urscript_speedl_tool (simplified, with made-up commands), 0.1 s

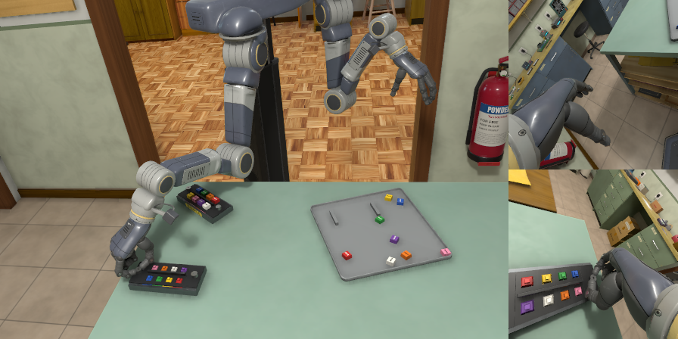R -373 751 735, 0 100 0, -78 0 -63, 2, tips 19 34 106, 18 59 109, 7 44 63, -10 42 56, -22 42 51. L 419 637 1274, 0 100 0, -73 0 69, 96, tips 15 12 123, 21 -106 124, 4 -106 125, -13 -107 122, -28 -104 102. Base. Camera 775, -7 55 83, 99 12 0

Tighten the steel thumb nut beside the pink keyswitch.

right: speedl(in_tool([0.000, 0.000, 0.000, -0.01, 0.00, 1.01]), a=5)
right: rq_move(255)
right: set_thumb([0.000, 0.000, 0.000])
right: set_index([0.000, 0.000, 0.000])
right: set_middle([0.000, 0.000, 0.000])
right: set_ring([0.000, 0.000, 0.000])
right: set_little([0.000, 0.000, 0.000])
left: speedl(in_tool([0.000, 0.000, 0.000, 0.00, 0.00, 0.00]), a=5)
left: rq_move(0)
left: set_thumb([0.000, 0.000, 0.000])
left: set_index([0.000, 0.000, 0.000])
left: set_middle([0.000, 0.000, 0.000])
left: set_ring([0.000, 0.000, 0.000])
left: set_little([0.000, 0.000, 0.000])
set_base([0.000, 0.000, 0.00])
